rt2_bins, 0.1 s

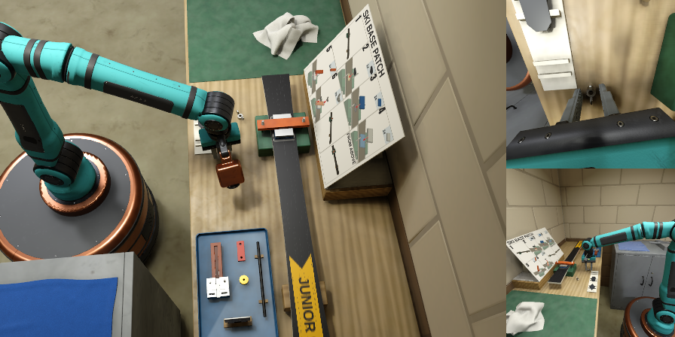R 460 -450 16, 0 0 -100, 89 -45 0, 32. Base. Camera 98 -1034 1247, 29 35 -89, 77 -64 0

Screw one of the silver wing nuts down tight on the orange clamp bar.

0 128 128 128 128 128 128 182 128 128 128
